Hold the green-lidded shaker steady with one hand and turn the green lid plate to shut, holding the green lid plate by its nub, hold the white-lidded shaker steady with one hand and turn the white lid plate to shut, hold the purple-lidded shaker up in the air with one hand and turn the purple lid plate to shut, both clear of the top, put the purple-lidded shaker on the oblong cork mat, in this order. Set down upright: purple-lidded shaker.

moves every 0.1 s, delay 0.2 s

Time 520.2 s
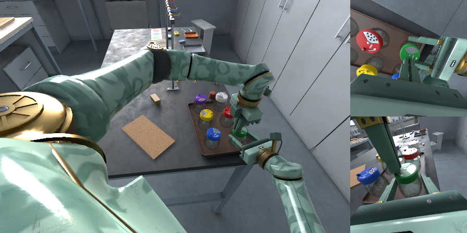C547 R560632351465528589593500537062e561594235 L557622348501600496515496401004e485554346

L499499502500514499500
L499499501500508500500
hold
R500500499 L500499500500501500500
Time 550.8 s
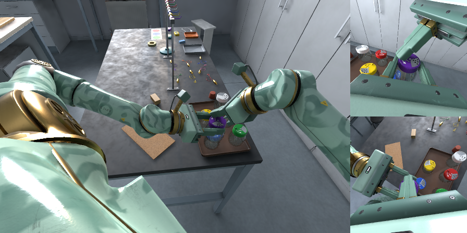C547 R529594340453577543567500574000e578561249 L534598334594528520520500402051e415559337

R512500500
R511500497e504504496
R508499493
R506500491
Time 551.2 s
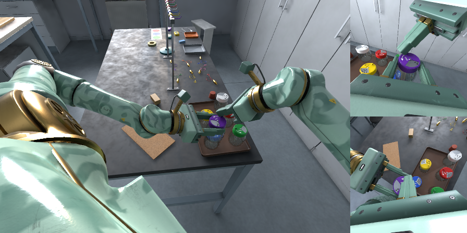C547 R534594340452577543567500574000e579561248 L534598334594528519520500402051e415560337

R505500490
R504500491
R502500494
R501500495
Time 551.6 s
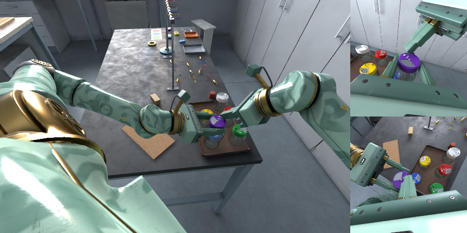C547 R536594337453577543567499574000e582563245 L534598334594528519520500402051e415560337

hold
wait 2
R501499497
R501498498 L498499503
R500495499 L494500505500497500500
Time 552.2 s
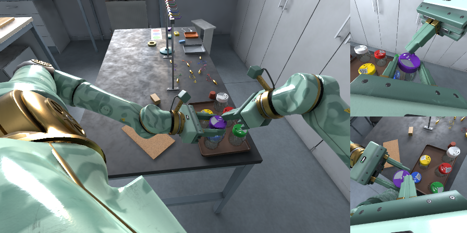C547 R536594336453577544567499574000e583563244 L535598334594528518519500402051e415560337

R500491500 L488502507500496500500
R499489501 L479504510500495500500
R499488502 L471505511500494500500
R499490502 L463506514500493500500
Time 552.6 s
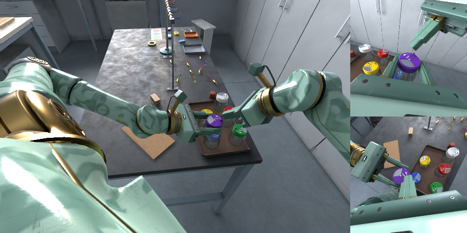C547 R536591337453577543567500574000e583561245 L528599337593528524525500403051e412556336

R500491501 L457507517500493500500
R501493499 L453508518500492500500
R501494498 L451508519500491500500
R502495497 L450508519501490500500
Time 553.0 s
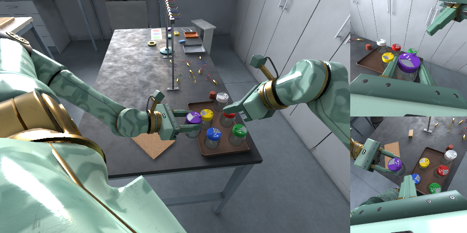C547 R536588337453577543567500574000e583559246 L512603344590528533534500406051e409539336

R503495497 L449509520501490500500
R506493495 L449511520500490500500
R507491492 L450513520500490500500
R508490491 L454521518501490500500
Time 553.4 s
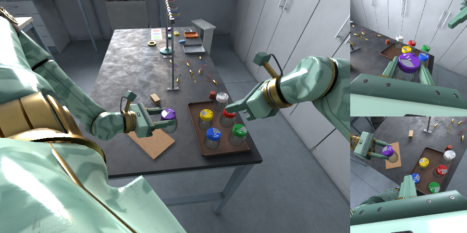C547 R538586336453577543567500574000e585558245 L491607352585528545547499412051e410528335

R508490491 L460529515501491500500
R506492493 L470531511501493500500
R505494494 L480528508500495500500
R504495495 L490519504500496500500
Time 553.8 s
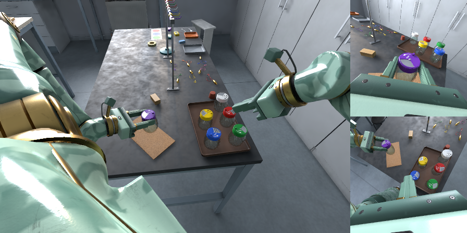C547 R541582332453577543567499574000e589557242 L475618359579527555557500418051e408534335

R503496496 L496511501
L499505500
R501499499 L499502500
hold
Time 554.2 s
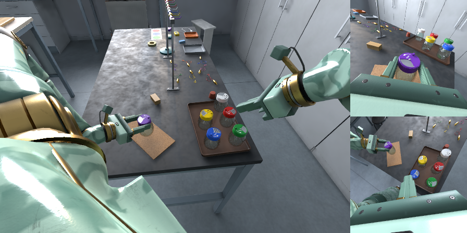C547 R542580331453577543567500574000e590556241 L472624360577527557560500420051e408540334

L500500499
hold
hold
hold
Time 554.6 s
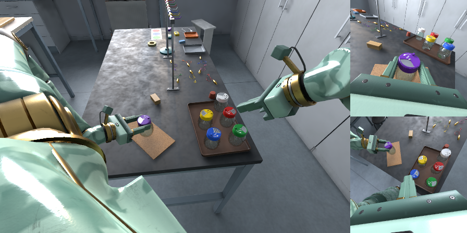C547 R542580331453577543567500574000e590556241 L472624360577527558560500420051e408540334

L500501500
L500503500
L500504499
L500504499
L500503499
